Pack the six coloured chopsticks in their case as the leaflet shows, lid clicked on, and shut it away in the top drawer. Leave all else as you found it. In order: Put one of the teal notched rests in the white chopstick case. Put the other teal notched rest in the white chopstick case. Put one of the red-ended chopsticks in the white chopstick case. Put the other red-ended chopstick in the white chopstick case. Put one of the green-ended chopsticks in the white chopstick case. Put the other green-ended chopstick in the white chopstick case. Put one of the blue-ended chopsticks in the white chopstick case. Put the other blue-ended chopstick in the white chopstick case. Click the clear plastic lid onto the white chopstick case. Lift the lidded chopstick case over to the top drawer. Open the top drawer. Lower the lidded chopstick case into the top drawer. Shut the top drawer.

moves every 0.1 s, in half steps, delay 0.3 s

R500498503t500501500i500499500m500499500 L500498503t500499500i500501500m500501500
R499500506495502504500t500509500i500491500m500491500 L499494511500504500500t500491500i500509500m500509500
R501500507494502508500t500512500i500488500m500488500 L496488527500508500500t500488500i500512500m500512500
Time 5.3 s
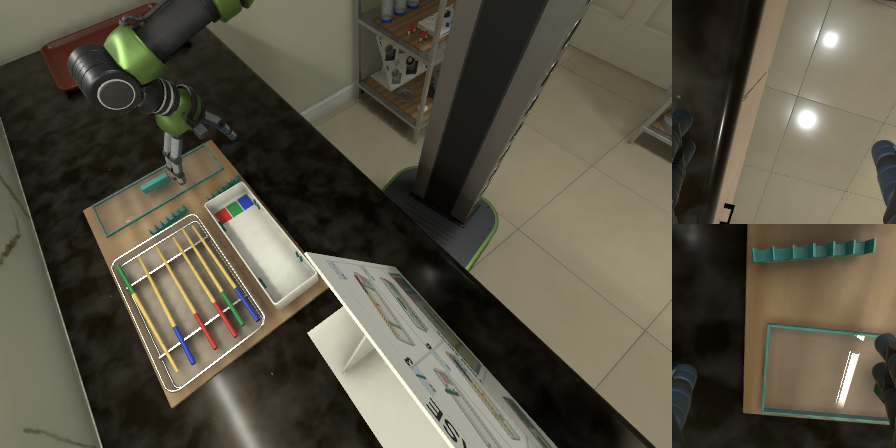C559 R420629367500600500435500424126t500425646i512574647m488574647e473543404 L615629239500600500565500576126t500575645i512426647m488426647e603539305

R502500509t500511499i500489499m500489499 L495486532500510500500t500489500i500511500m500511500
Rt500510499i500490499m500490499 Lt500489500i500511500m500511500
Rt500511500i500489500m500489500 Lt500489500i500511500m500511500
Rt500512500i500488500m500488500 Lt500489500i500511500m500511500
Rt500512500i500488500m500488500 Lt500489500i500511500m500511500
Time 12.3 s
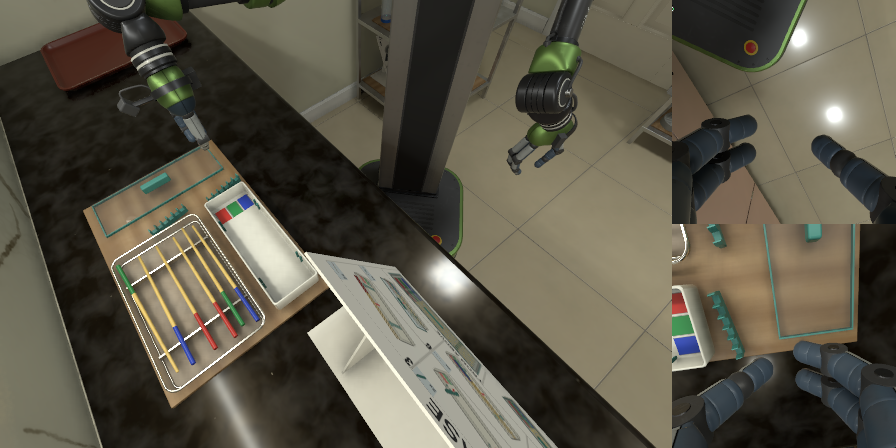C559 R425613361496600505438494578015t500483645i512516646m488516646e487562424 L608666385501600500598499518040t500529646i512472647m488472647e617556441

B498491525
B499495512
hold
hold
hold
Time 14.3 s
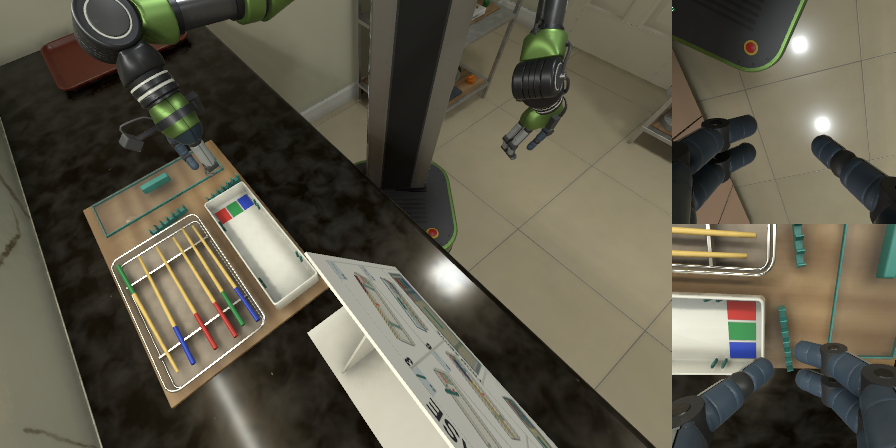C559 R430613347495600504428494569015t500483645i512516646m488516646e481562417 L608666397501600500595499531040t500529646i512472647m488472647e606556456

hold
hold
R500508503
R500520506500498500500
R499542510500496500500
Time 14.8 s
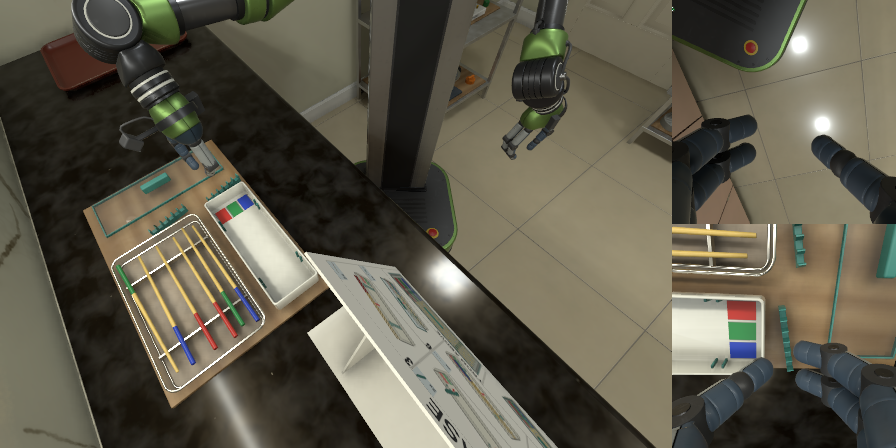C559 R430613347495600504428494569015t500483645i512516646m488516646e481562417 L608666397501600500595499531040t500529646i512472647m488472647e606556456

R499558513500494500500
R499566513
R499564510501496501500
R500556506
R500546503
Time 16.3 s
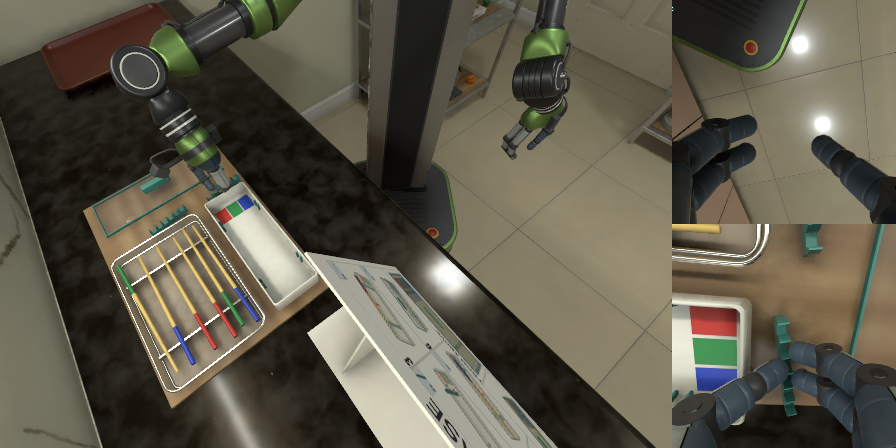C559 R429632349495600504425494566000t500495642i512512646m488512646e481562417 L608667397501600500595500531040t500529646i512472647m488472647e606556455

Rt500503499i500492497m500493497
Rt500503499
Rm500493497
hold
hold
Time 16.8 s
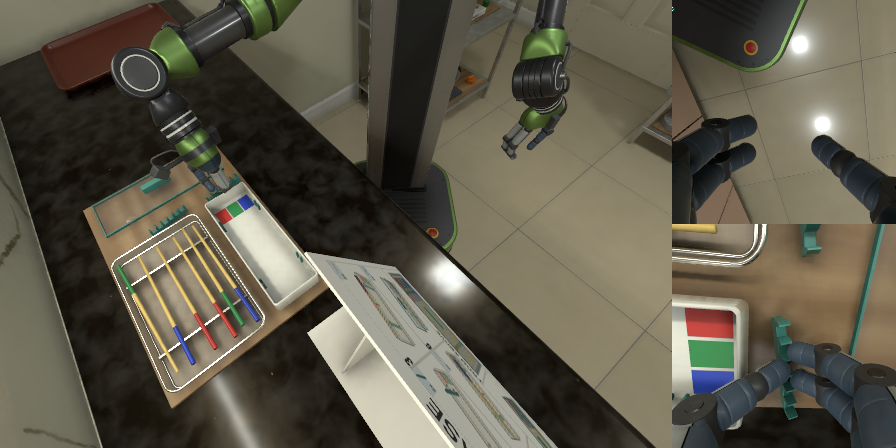C559 R429633349495600504425493566000t500496642i512511646m488511646e481562417 L608666397501600500595500531040t500529646i512472647m488472647e606556456

R503500500
R503490500
R503472500
R506454497
R514446485499502501500
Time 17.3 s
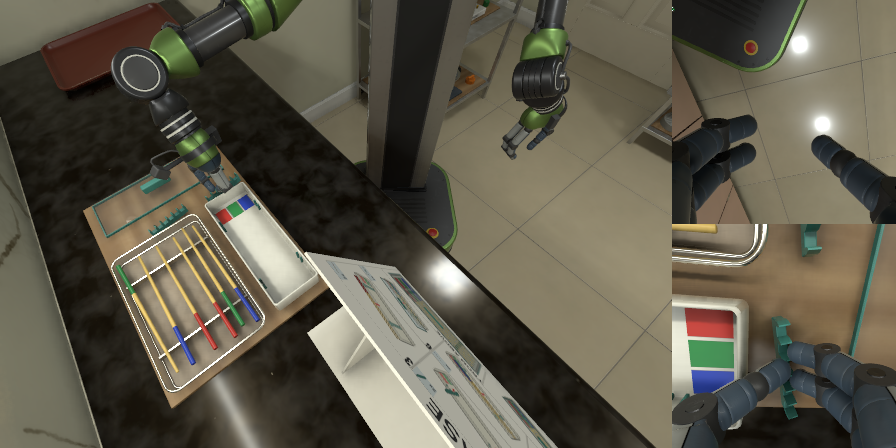C559 R429632349495600504425493566000t500496642i512511646m488511646e481562417 L608666397501600500595499531040t500529646i512472647m488472647e606556456

R528450469499504501500
R547466443497506503500
R563480419497508503500
R574492405494510503500
R579496396494512503500
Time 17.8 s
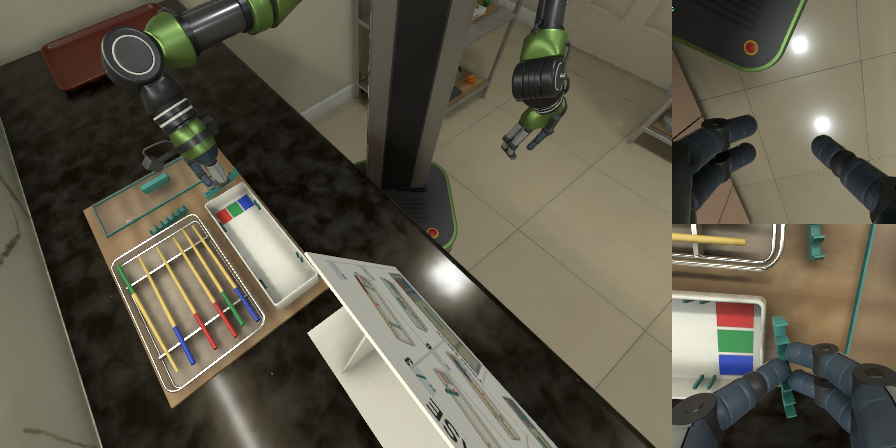C559 R432624345494600504426493567000t500494643i512510646m488510646e482563417 L608666397501600500595499531040t500529646i512472647m488472647e606556456

R582498396494512503500
R583498394493512505500
R582498396493512505500
R582500399493510505500
R572502409494510503500
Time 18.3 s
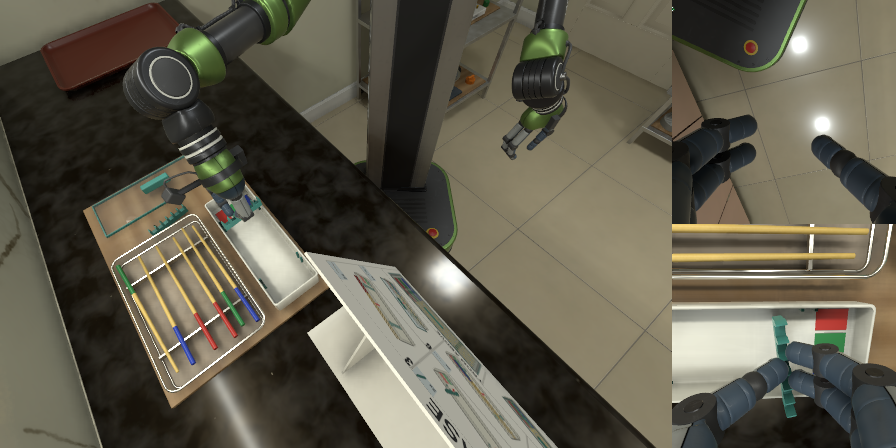C559 R448622325491600503432492573000t500494643i512510646m488510646e482562413 L608666397501600500595499531040t500529646i512472647m488472647e606556456

R562506424494508503500
R542510449
R523510472
R509506490
hold
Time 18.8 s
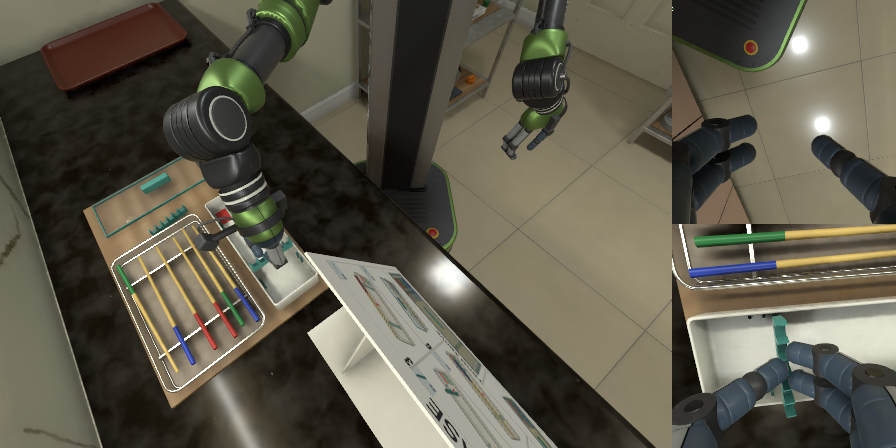C559 R463623305488599500438492578000t500494643i512510646m488510646e481560402 L608666396501600500595499531040t500529646i512472647m488472647e606556456

hold
hold
hold
hold
hold
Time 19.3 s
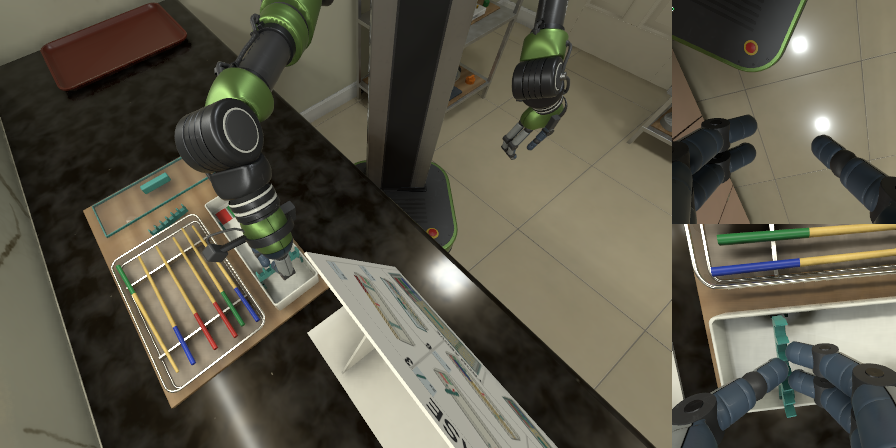C559 R465624302488599499438493578000t500494643i512510646m488510646e482560400 L608666397501600500595499531040t500529646i512472647m488472647e606556456

hold
R502498504503502503500
R502498504505502507500
R504498501507504510500
R504498501510504512500
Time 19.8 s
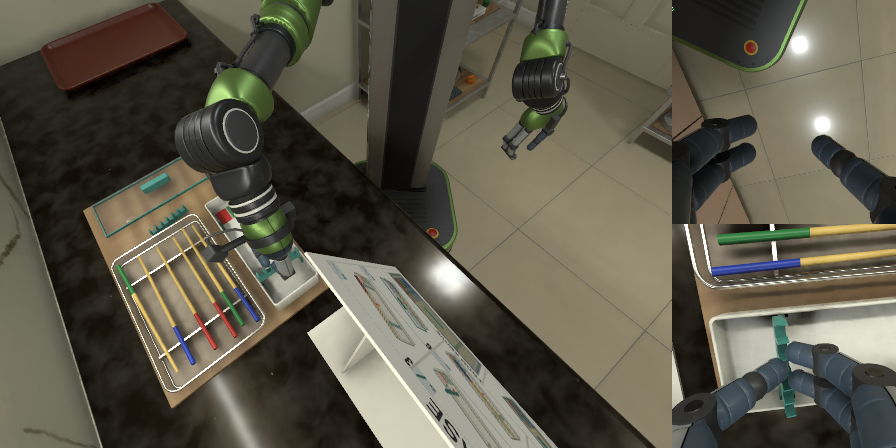C559 R465624302488599499438493578000t500494643i512510646m488510646e482560400 L608666397501600500595499531040t500529646i512472647m488472647e606556456

R504498501509504511500
R504498501507502510500
hold
R501496501503502503500
hold
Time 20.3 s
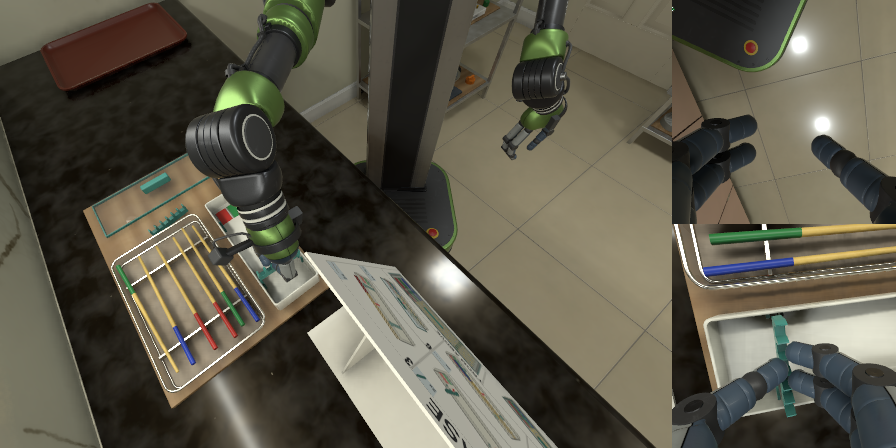C559 R465624302481598506441484579000t500494643i512510646m488510646e482559398 L608666396501600500595499531040t500529646i512472647m488472647e606556456

hold
hold
hold
R501502501501498499500
R501504501
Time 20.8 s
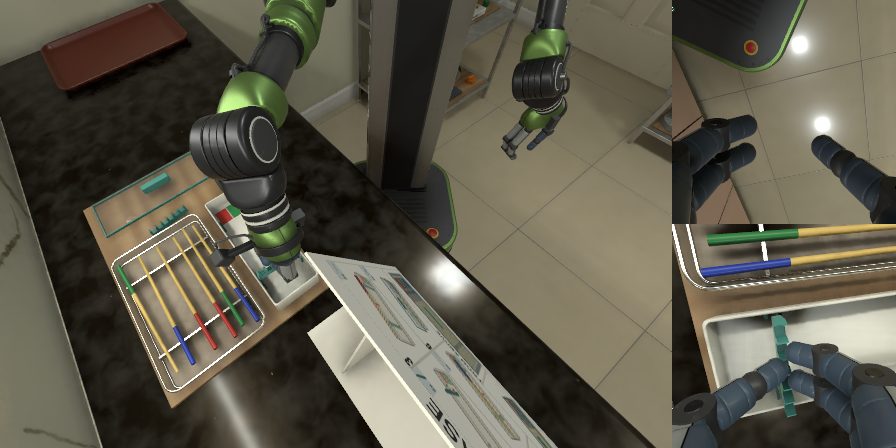C559 R466624302479598508442481579000t500494643i512510646m488510646e483559397 L608666397501600500595499531040t500529646i512472647m488472647e606556456

R501506501
R500510503503500500500
R499512501
R499512501
R500512500
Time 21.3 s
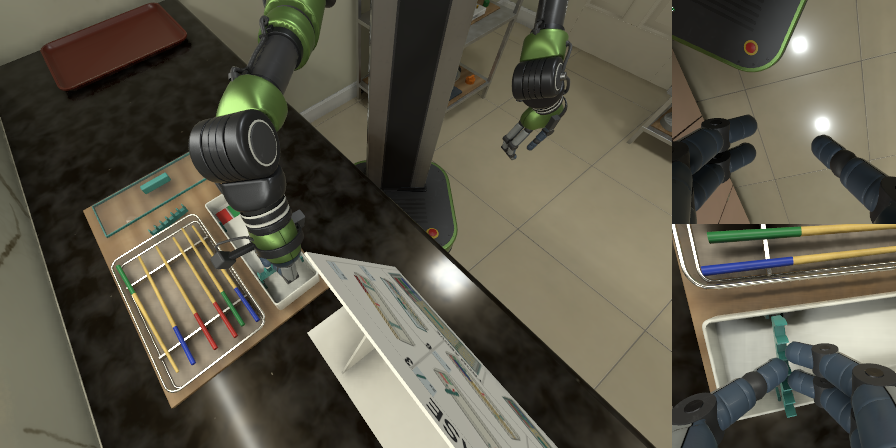C559 R466625302480598508441481579000t500494643i512510646m488510645e482559396 L608666397501600500595499531040t500529646i512472647m488472647e606556456

R501512501
R501512501
R500512503
R500512503
R500512503
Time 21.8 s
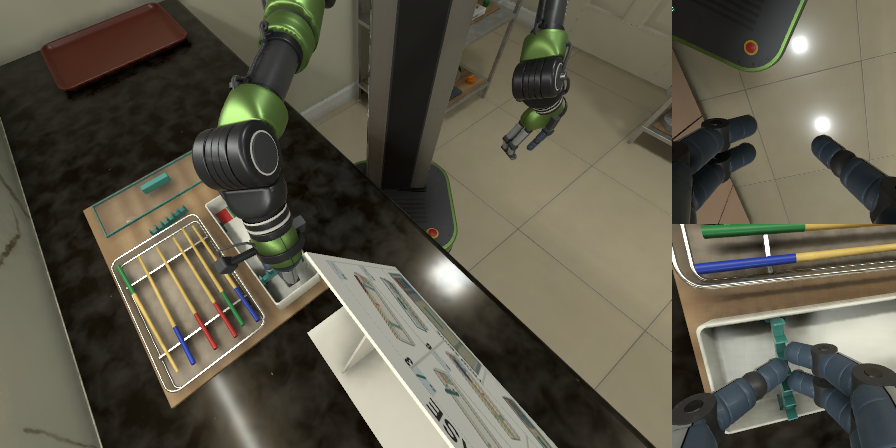C559 R465628302480597509441480578000t500494643i512509646m488510645e482558395 L608666397501600500595499531040t500529646i512472647m488472647e606556456

R500512500
R501512501
R500510503
R500508503
R500508503
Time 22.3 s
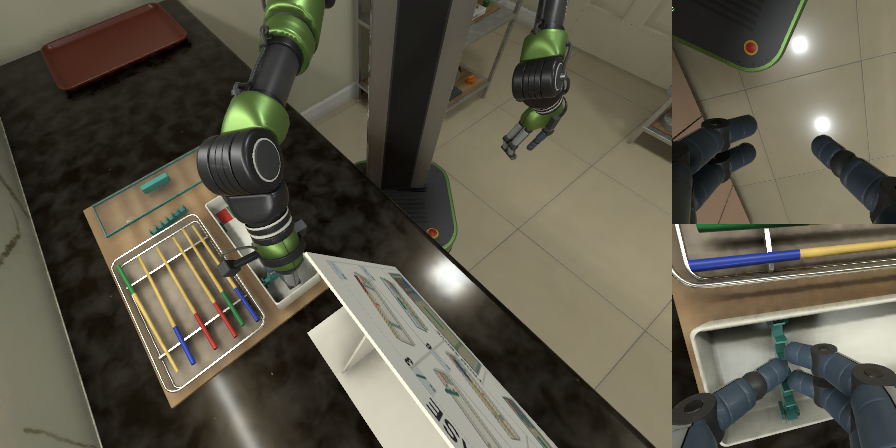C559 R465631302480597509441480579000t500494643i512509645m488509645e482558395 L608666397501600500595499531040t500529646i512472647m488472647e606556456

R500498503
hold
hold
hold
hold
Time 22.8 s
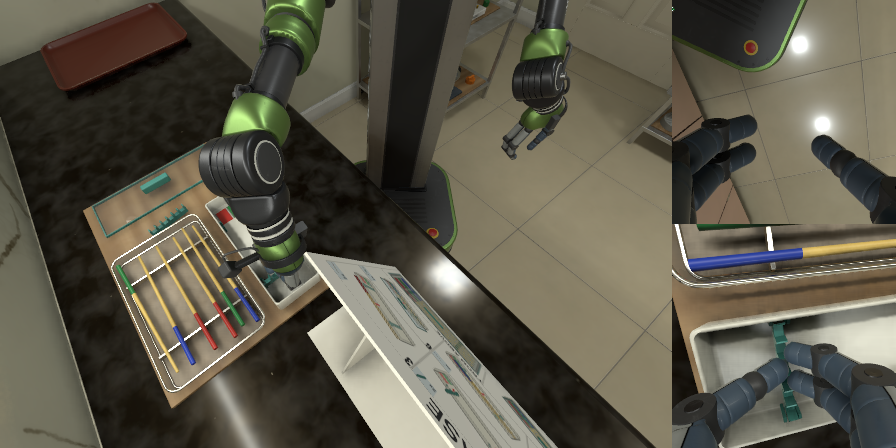C559 R466631302480597509441480579000t500494643i512509645m488509645e482558394 L608666397501600500595499531040t500529646i512472647m488472647e606556456

hold
hold
Rt500498501i500500499m500499500
Rt500491502i500505501m500504501
Rt500490502i500507501m500506501
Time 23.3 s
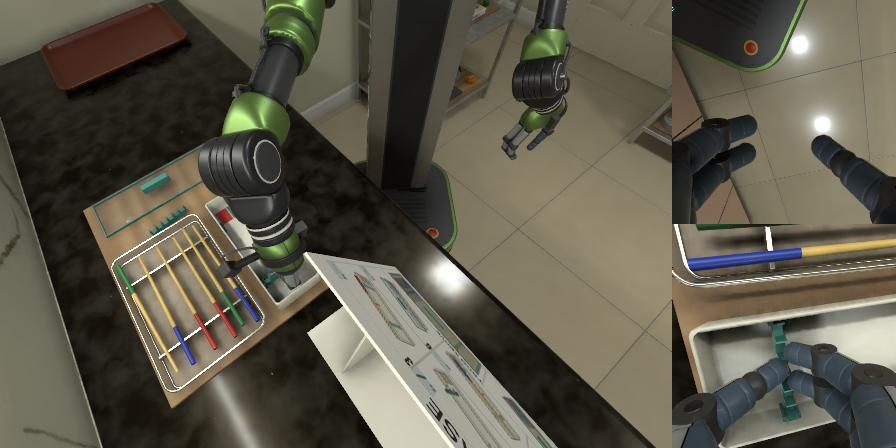C559 R465631302480597509441480579000t500494643i512509645m488509645e482558394 L608666397501600500595499531040t500529646i512472647m488472647e606556456

Rt500490502i500507501m500506501
Rt500496501i500503501
Rm500501500
hold
hold
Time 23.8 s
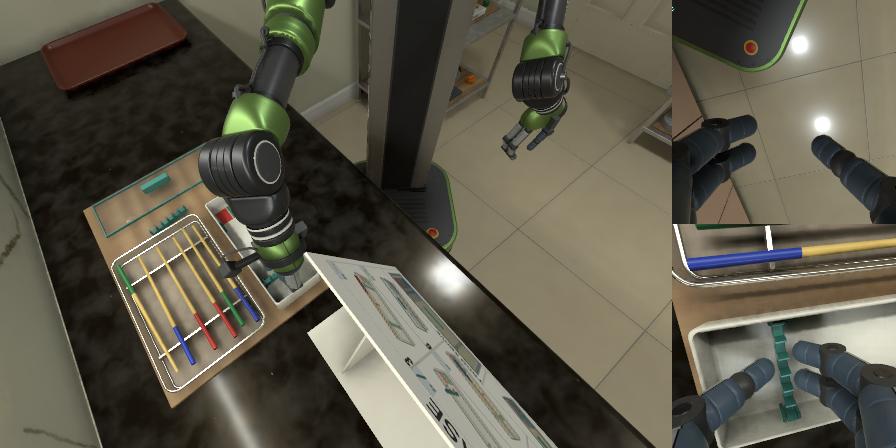C559 R465631302480597509441480578014t500484645i512515646m488515646e482558394 L608666396501600500595499531040t500529646i512472647m488472647e606556456

R501490501
R499480501m500501500
R489466506499500499500
R474458511
R444462519497500494500
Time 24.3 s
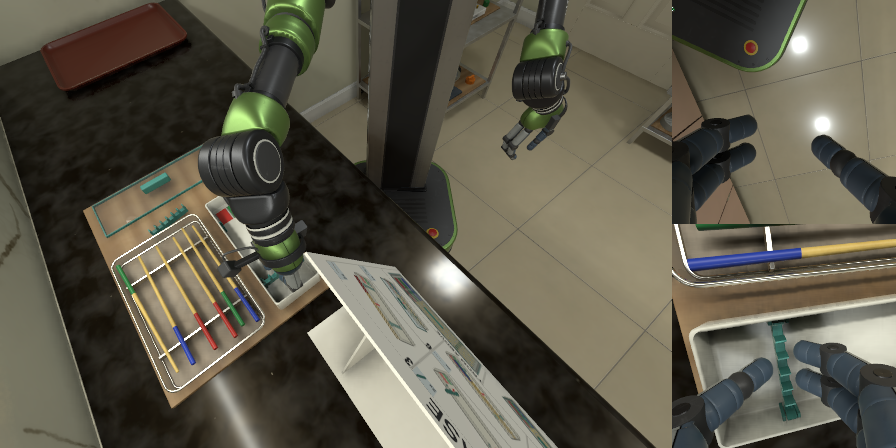C559 R466631302480597509441480579015t500483645i512516647m488515646e482558394 L608666397501600500595499531040t500529646i512472647m488472647e606556456

R415474525495500493500
R391488533497500492500
R379496538497500492500
R373498538497498492500
R372498540495498490500
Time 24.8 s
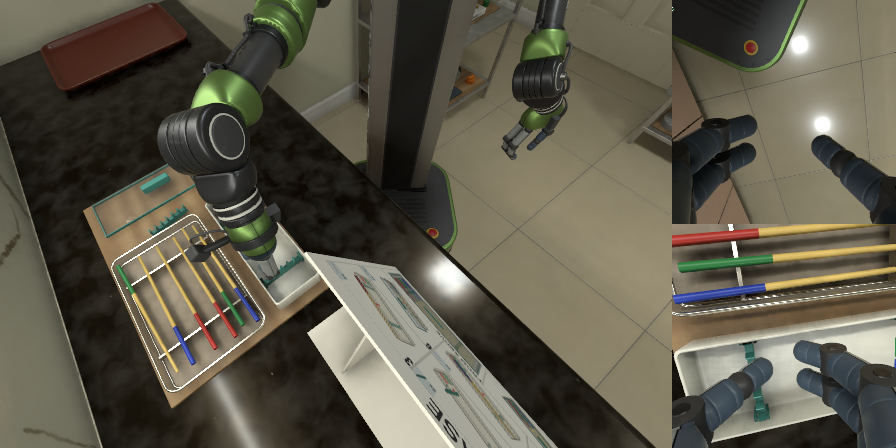C559 R456624305483598507441484579016t500483645i512516647m488516646e480559397 L608666397501600500595499531040t500529646i512472647m488472647e606556456

R372498540495498490500
R370498541495500490500
R370498541495500490500
R370498541497500492500
R373498541497498492500
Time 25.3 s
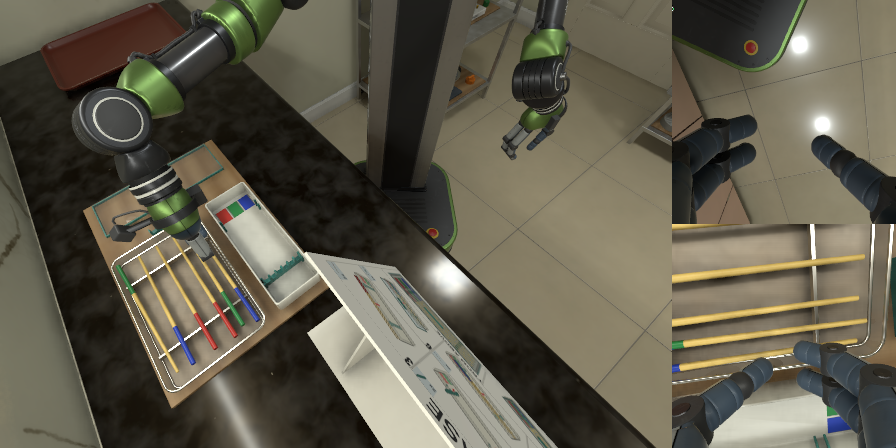C559 R429624313490599504439491579016t500483645i512516647m488516646e471558397 L608666397501600500595499531040t500529646i512472647m488472647e606556456

R379502538497498492500
R395510534495498493500
R416522526495500493500
R444536519
R468542511
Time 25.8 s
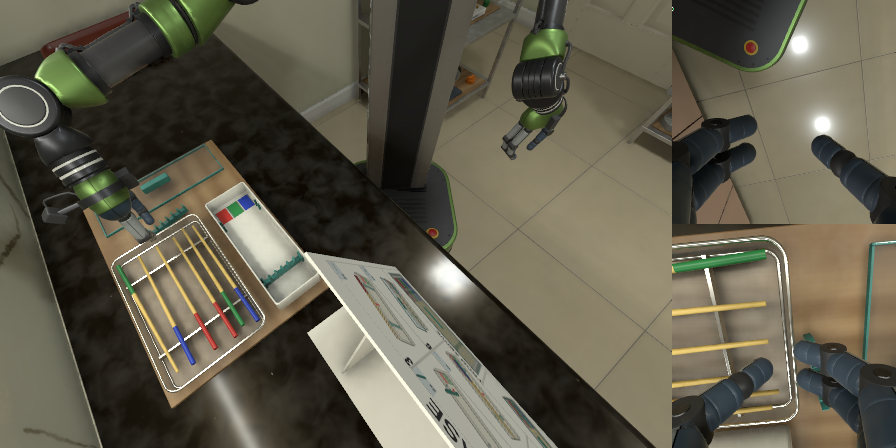C559 R402624321497600501438497578016t500483645i512516647m488516646e456552392 L608666397501600500595499531040t500529646i512472647m488472647e606556456

R489538503500500500500
R500528497
R507514493
R511504488
R514500488
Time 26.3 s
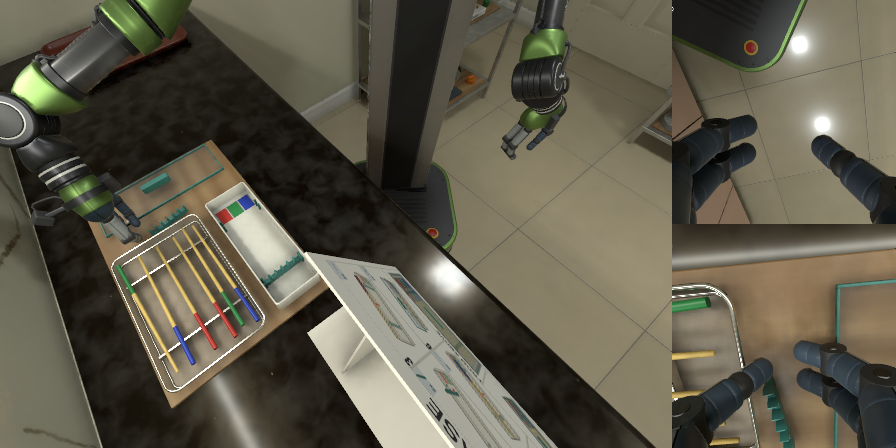C559 R392632323500600500438500578016t500483645i512516647m488516646e444544388 L608666397501600500595499531040t500529646i512472647m488472647e606556456

R514496488t500497501
R510488492
R504478498t500496501
R499466504
R498456509t500499500
